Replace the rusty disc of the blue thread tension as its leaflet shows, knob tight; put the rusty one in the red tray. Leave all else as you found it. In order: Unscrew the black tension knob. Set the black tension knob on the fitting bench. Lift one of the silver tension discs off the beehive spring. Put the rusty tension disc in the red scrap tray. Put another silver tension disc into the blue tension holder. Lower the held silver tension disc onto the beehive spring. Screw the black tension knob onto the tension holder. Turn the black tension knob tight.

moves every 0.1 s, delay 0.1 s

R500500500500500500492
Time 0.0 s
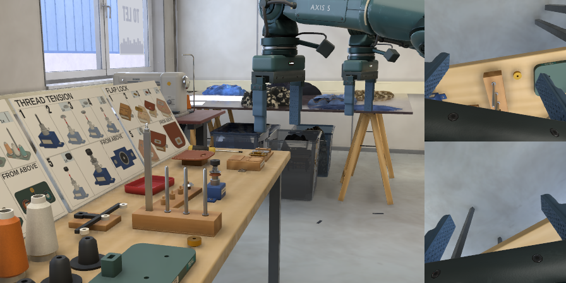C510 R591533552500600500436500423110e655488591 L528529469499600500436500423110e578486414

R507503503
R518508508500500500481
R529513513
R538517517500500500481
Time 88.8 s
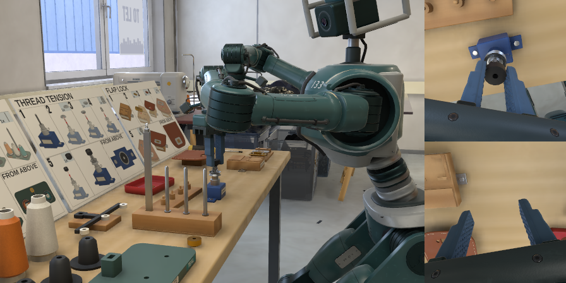C510 R515550602500600500487500401058e540498672 L500564549500600499575501566024e507520475

L499499500501532500500
L500499500501514500511
hold
hold
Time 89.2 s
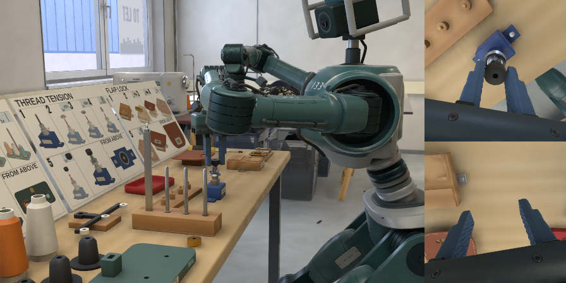C510 R515550602500600500487500401058e541498672 L499564549500600500595500532030e507521475

L500500500500500499500
L500501500500496499500
L500501500500477500500
L500500500500457500500
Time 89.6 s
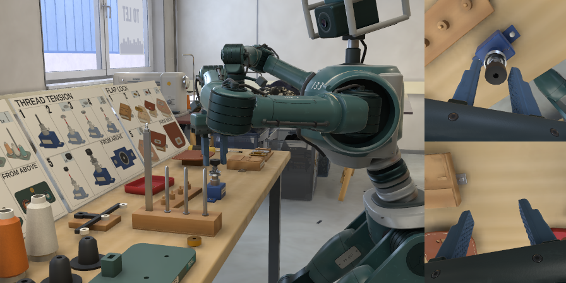C510 R515550602500600500487500401058e541498672 L499564549500600500593500538035e507521475

L500499500499447500500e501493498
L500500500499445500500
L500500501499445500500
L500500500499445500500
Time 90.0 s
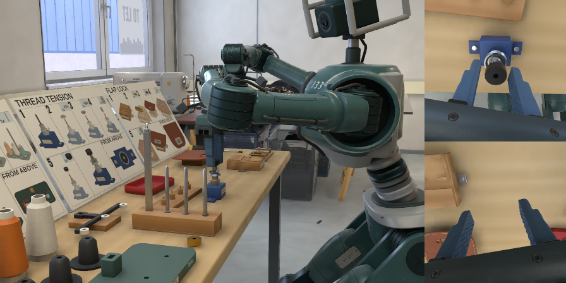C510 R515550602500600500487500401058e540498672 L499564549500600500539500592035e507519475

L500500500500445500500e501495500
L500500500500445500500
L500500500499444500500e501493500
L500500500499444500500
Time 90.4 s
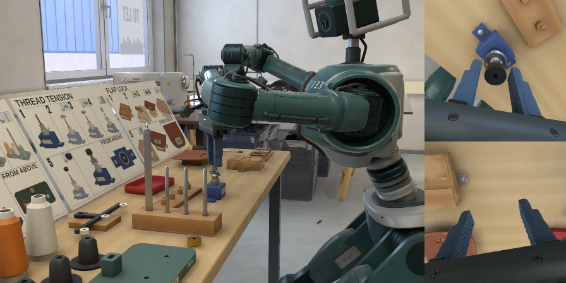C510 R515550602500600500487500401058e540498672 L499564549500600500457500590035e507517474

L500500500499446500500
L500500500499446500500e501493500
L500500500500445500500
L500500500500446500500
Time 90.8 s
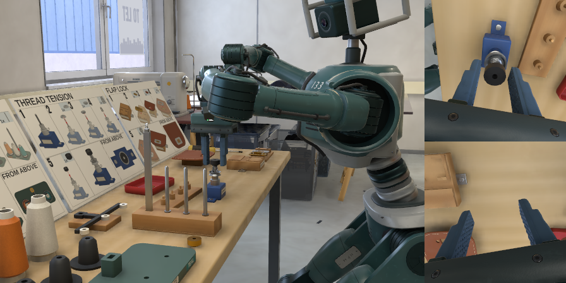C510 R515550602500600500487500401058e541498672 L499564549500600500404500529035e508515474

L500500500499445500500e501493500
L500500500499445500500
L500500500500445500500
L500500500500445500500e502493499
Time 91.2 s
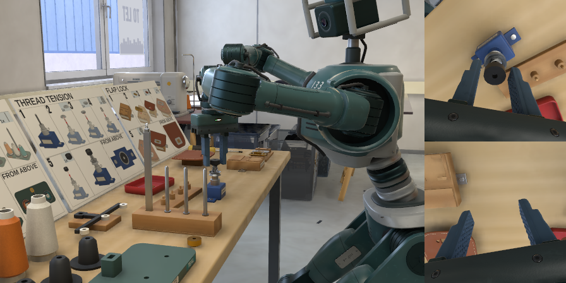C510 R515550602500600500487500401058e540498672 L499564549500600500414500449035e508512474

L500500500499445499500
L500499500499445500500
L500500500500446500500
L501500500500445500500e503491500
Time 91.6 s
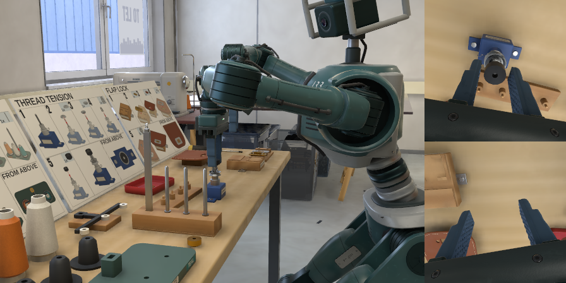C510 R515550602500600500487500401058e540498672 L499564549500600500480500402035e509509474

L500500500499444500500
L500500500499445500500
L500500500500446500500
L500500500500446500500e503491500
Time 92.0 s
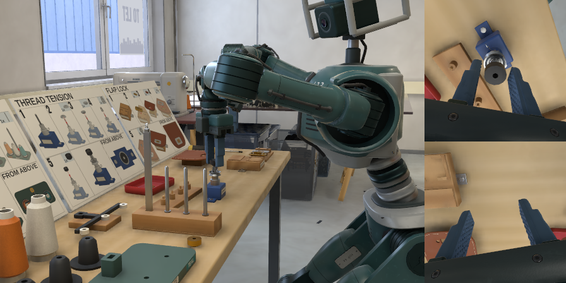C510 R515550602500600500487500401058e541498672 L499564549500600500560500420035e510506475

L500500500499446500500
L500500500499449500500
L500500500500468500500
hold
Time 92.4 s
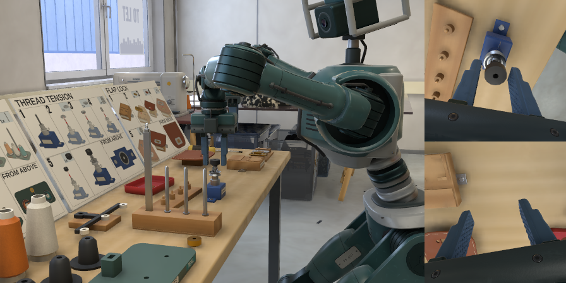C510 R515550602500600500487500401058e541498672 L499564549500600500599500483035e511503475

hold
L500500500500500500500
hold
L500500500500500500465
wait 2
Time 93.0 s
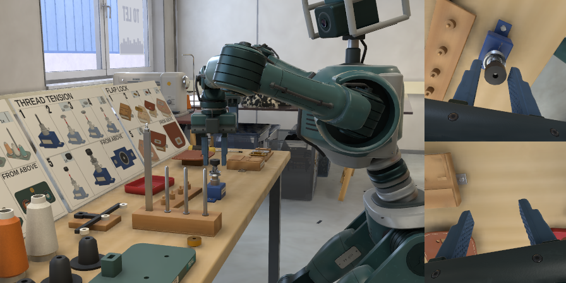C510 R515550602500600500487500401058e541498672 L499564549500600500599500487030e511502475

hold
L500500500500504500500
L500500500500523500500
L500500500501544500500e499503500
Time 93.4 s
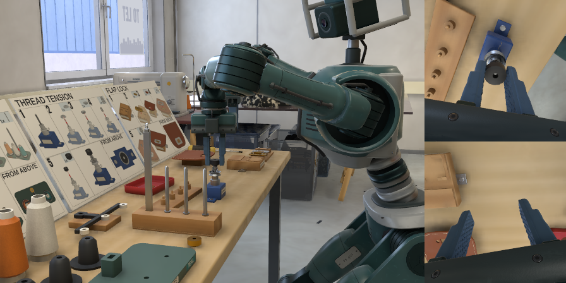C510 R515550602500600500487500401058e541498672 L499564549500600500598500480025e511503475

L500500500501553500500
L500500500501554500500
L500500500501555500500
L500500500501554500500
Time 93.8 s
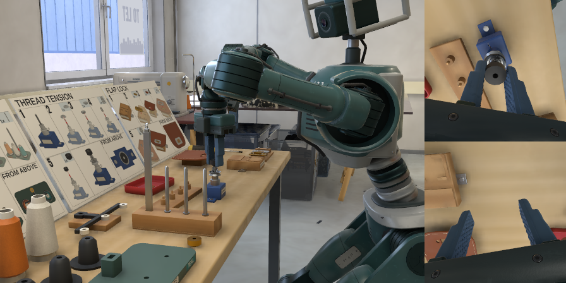C510 R515550602500600500487500401058e541498672 L499564549500600500554499416025e510505475

L500499500501555500500e499506498
L500499500502555500500
L500499500502554500500
L500499500501554499500e499505499
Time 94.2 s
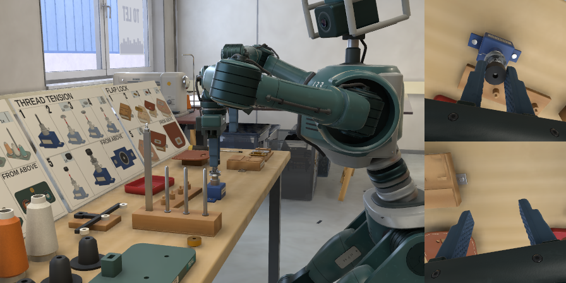C510 R515550602500600500487500401058e541498672 L499564549500600500475500403025e509509475

L500499500501555499500
L500499500501554499500
L500499499501555499500e500505497
L500499499501555499500
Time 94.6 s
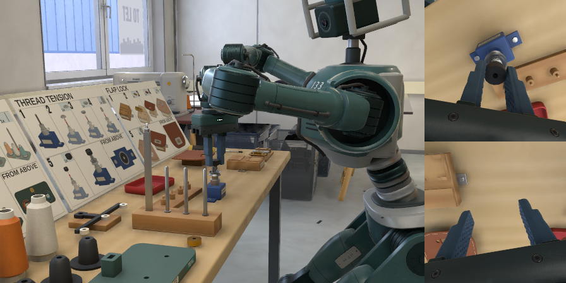C510 R515550602500600500487500401058e541498672 L499564549500600499411499454025e508512475

L500499499501554499500
L500499499501555499500
L500499499501554499500e500504498
L500499499501555499500
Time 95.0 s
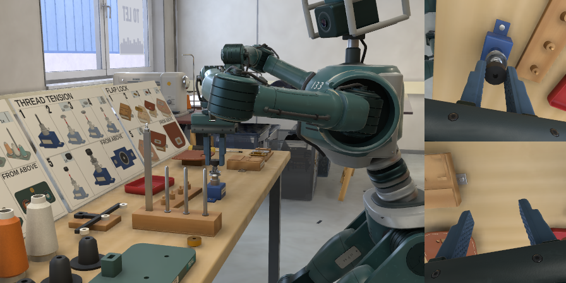C510 R515550602500600500487500401058e541498672 L500564549500600500406500535025e508515474

L500499499500554500500
L499499499500554500500
L499499499501555500500e500502500
L499499499501555500500
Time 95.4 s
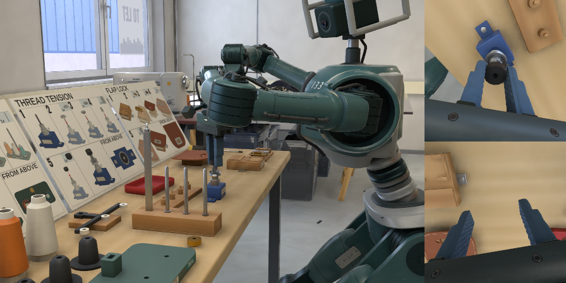C510 R515550602500600500487500401058e541498672 L500564549500600500462500593025e507517475

L499499499501554500500
L499499500501555500500
L499499500501554500500e500502499
L499499500502555500500
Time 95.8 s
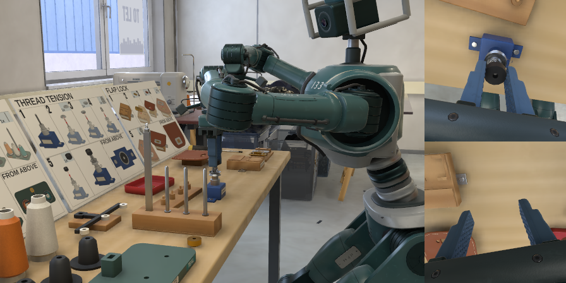C510 R515550602500600500487500401058e541498672 L500564549500600499543501590025e507519475

L499499500502552500500
L499499500501548499500
L499499500501532499500
L499499500501514499511
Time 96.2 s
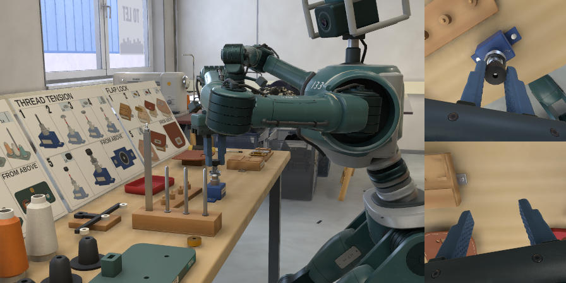C510 R515550602500600500487500401058e540498672 L500564549500600499592501538025e507521475

hold
L500499500
L501500500500500500500
L500500500500497500500
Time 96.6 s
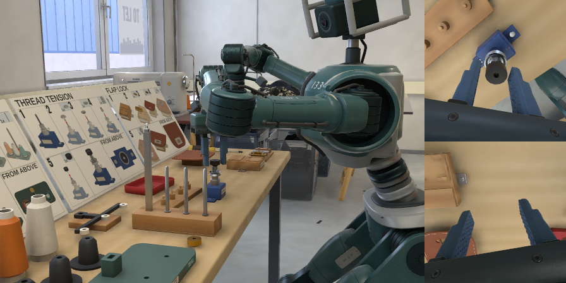C510 R515550602500600500487500401058e540498672 L499564549500600500595500532036e507521475

L500500500500478500500e501495499
L500500500500459500500
L501500500500450500500
L500500500499448500500
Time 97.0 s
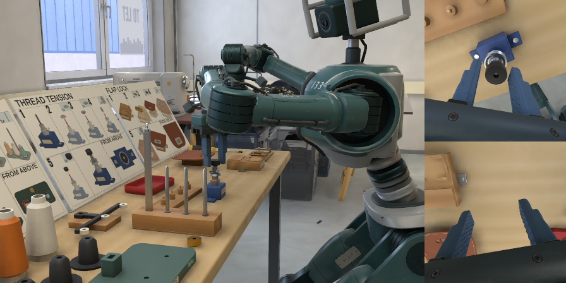C510 R515550602500600500487500401058e541498672 L499564549500600500574500568036e507520475

L500500500499449500500e501493499
L500500501500449500500
L500500500500448500500
L500500500499448500500
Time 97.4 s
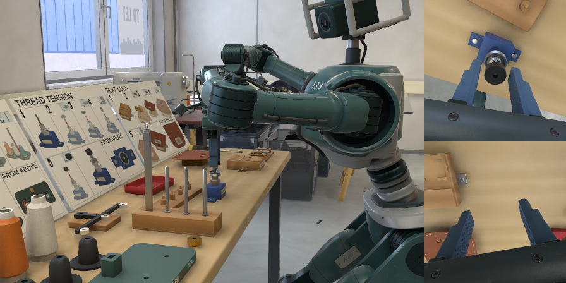C510 R515550602500600500487500401058e541498672 L499564549500600500505500600036e507518474

L500500500499448500500
L500500500500449500500e501494500
L500500500500449500500
L500500500500449500500
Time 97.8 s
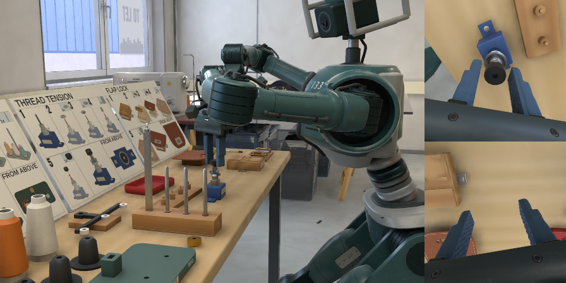C510 R515550602500600500487500401058e541498672 L499564549500600500432500573036e508516474

L500500500499449499500e501493500
L500500500499449499500
L500500500500449500500
L500500500500449500500
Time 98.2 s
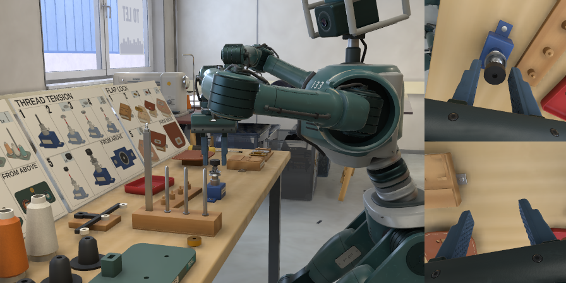C510 R515550602500600500487500401058e540498672 L499564549500600500400500505036e508514474

L500499500499448500500e502491499
L500500500499448500500
L500500500499448500500
L500500500500449500500
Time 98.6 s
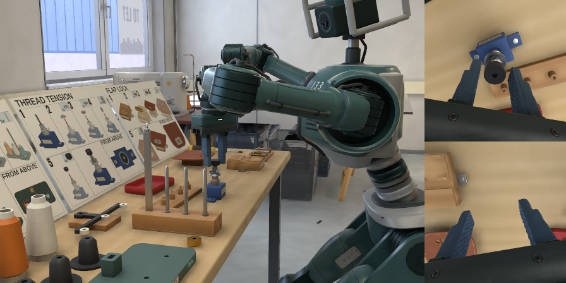C510 R515550602500600500487500401058e541498672 L499564549500600500426500433036e509511474

L500500500500449500500e502493500
L500500500500449500500
L500500500499448500500
L500500500499449499500
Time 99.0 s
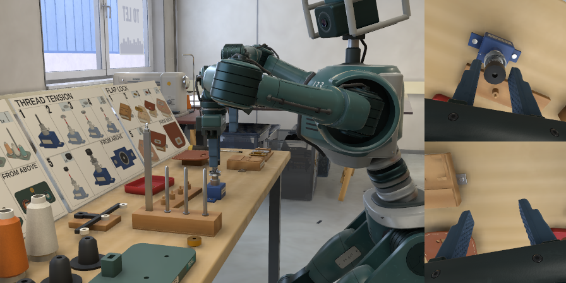C510 R515550602500600500487500401058e541498672 L499564549500600500495500400036e509509474

L500500500500448500500e502492501
L500500500500448500500
L501499500499448500500
L500500500499452500500e502492501
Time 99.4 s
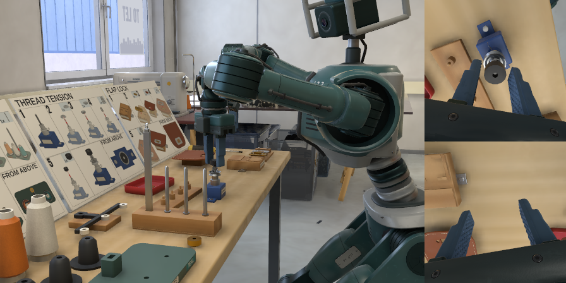C510 R515550602500600500487500401058e540498672 L499564549500600500567500426036e510506474

L500500501500470500500
L500500500500490500500
hold
hold
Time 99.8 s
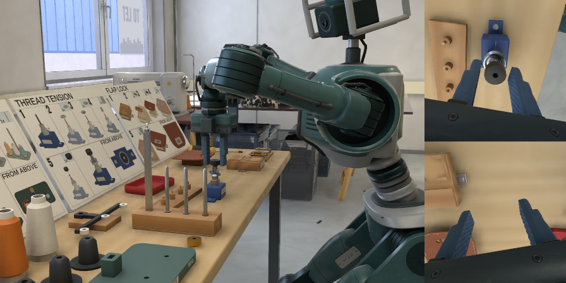C510 R515550602500600500487500401058e541498672 L499564549500600500589500455036e510504475

L500500500500500500465
hold
hold
hold
L500500500500504500500
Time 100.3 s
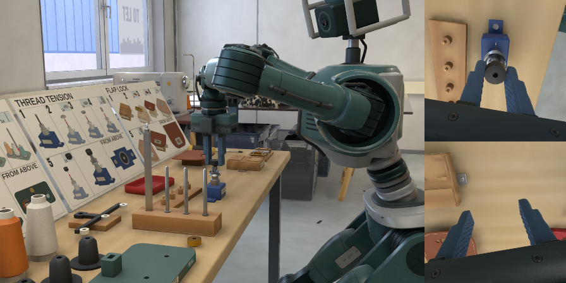C510 R515550602500600500487500401058e541498672 L499564549500600500589500455025e510504475

L500500500501523500500
L500500500501543500500
L500500500501552500500e499505499
L500500500501553500500
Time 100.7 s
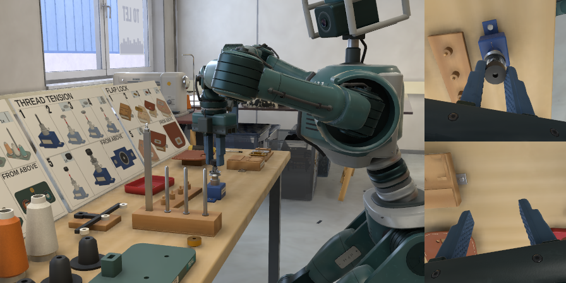C510 R515550602500600500487500401058e541498672 L499564549500600500569500428025e510506475

L500500500501555500500
L500500500501554500500
L500500500502554500500e499507499
L500500500502553499500
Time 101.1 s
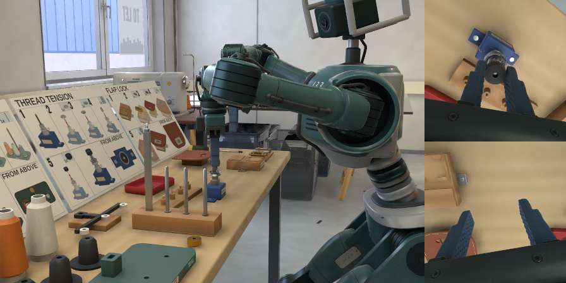C510 R515550602500600500487500401058e541498672 L499564549500600499494499400025e509509475

L500500500501553499500
L500500500501553499500e499506499
L500500500502553499500
L500500499501554499500
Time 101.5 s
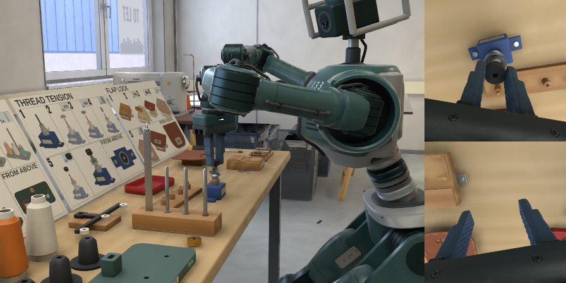C510 R515550602500600500487500401058e541498672 L499564549500600499424499436025e508511475

L500500499501555499500e500504498
L500500499501554499500
L500500499501555499500
L500500499501555499500
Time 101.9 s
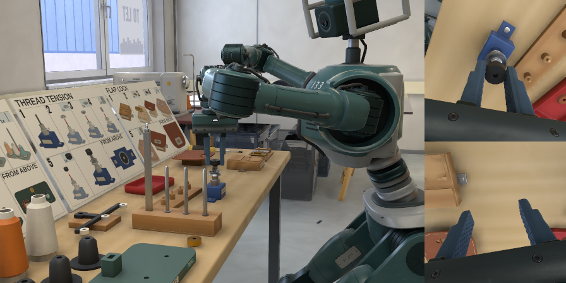C510 R515550602500600500487500401058e541498672 L499564549500600500401500511025e508514474

L500500500500556500500e499504500
L500500500500556500500
L500500500500555500500
L500500500501551500500
